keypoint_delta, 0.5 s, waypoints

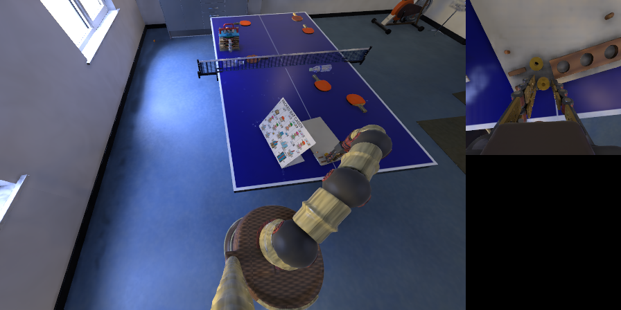R 715 999 531, 0 100 0, 100 0 4, 35. Base. Head -3 60. Camera 1039, 0 87 49, 100 0 0

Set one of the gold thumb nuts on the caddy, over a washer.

R500502500535499501465499499 B500500500
